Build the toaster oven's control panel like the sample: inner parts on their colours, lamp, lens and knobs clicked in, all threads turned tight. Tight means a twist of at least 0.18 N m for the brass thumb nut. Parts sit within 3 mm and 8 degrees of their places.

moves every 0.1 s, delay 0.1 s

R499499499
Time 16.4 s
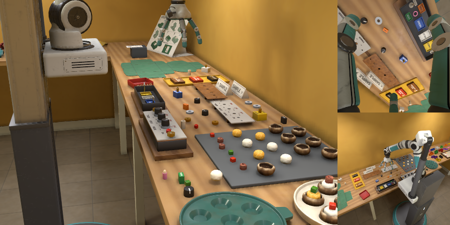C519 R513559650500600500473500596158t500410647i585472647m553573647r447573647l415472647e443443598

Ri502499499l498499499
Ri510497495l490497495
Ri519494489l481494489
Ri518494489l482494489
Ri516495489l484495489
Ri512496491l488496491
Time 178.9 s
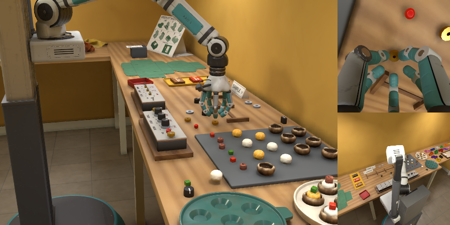C519 R548619598500600500516500599036t500474647i525492646m515521646r485521646l475492646e469496620

R498503501500499500500
R498507501
R498513500
R498517500t500502500i499500500m500499500r501499500l501500500
R499515500t500501500i500500501m501500500
R499509500t500504498i495502498m497496498r503496498l505502498
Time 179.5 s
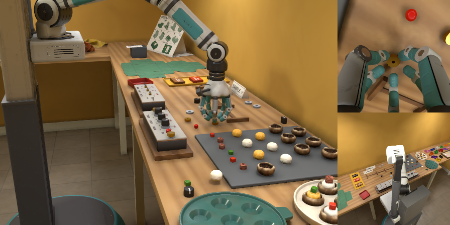C519 R548625598500600500516500599036t500475647i525492646m515521646r485521646l475492646e470500620

R499504500t500501500i499500500m500500501r500499500l501500500
R499501501t500504501i497501501m498498501r502497501l503501501
R499500501t500503501i498501501m498498501l503501501
Rt500505500i496502500m497496500r503497500l504501500
Rt500506500i495502500m497496500r504495500l505502500
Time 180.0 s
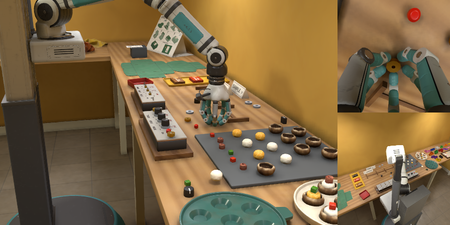C519 R548628599500600500516500599029t500479647i522493647m514519647r487518647l479493647e471502620

Ri495502500m497496500l505502500
Rt500501500i495501500m500499500l505502500
R498499500t500503498i497501498m498496498r502496498l504501498
R498495500t500507496i492502495m494493495r505492495l508502495
R497488501499498500500t500510495i488504493m491489493r508489492l512504493
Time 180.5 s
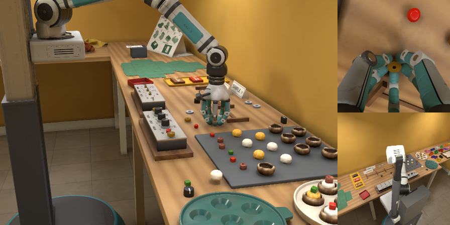C519 R548628599500600500516500599022t500482647i518494648m512516647r489516648l482494648e471502620

R489476506499493500500t500510495i488504493m491489493r508489492l512504493
R479467512500486500500
R466462519500478500500
R455464525500472500500
R448472529500469500500
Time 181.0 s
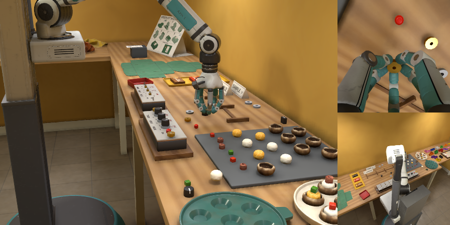C519 R539615603500600500495500600020t500484647i517495646m511515647r489515647l483494646e464485623

R446481530500468501500
R446490530500467501500
R446497530501467501500
R445499529501468501500
R446499529500469501500
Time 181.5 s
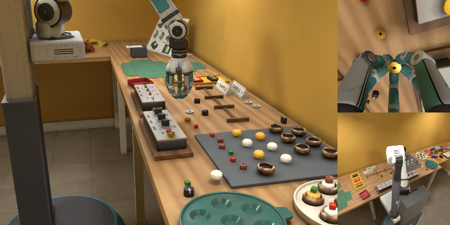C519 R511606619501600500440501580020t500484647i517495646m511515647r489515647l483494646e449463631

R452499526500470500500
R460500521500474500500i488502494m491490493l511505493
R474501513500483501500
R486502507501491501500
R494501502501496500500
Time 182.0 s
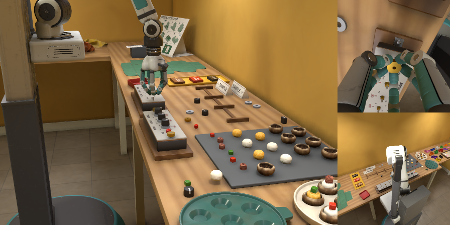C519 R488606631501600499409501542020t500484647i517495646m511515646r490515647l483494646e439454637

hold
hold
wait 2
R500500499
hold
hold
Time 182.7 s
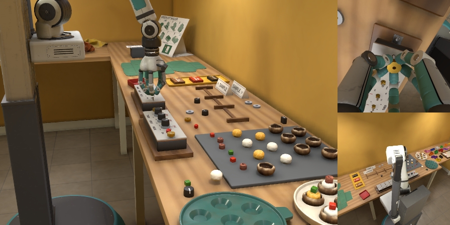C519 R487607632500600500408500539020t500484647i517495646m511515646r490515647l483494646e439454637

hold
R499500499l511506494
R500501498
R501502498
R501502498
R500502498500500501500
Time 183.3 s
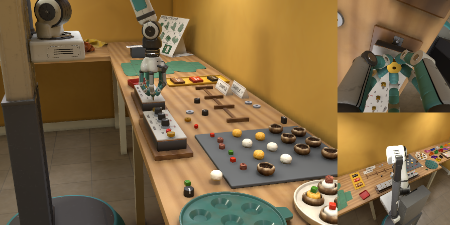C519 R487608631500600500408500539020t500484647i517494646m511515646r490515647l483495646e440455637

R499503499
R499504499
R499504499i489503494m491491494l511505494
R499503500
R499499500
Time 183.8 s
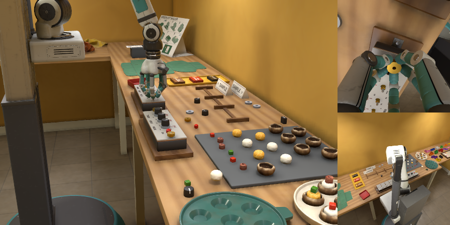C519 R488610631500600500408500539020t500484647i517495646m511515646r490515646l483495646e442456636

hold
hold
hold
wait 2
R499497499
R499495499
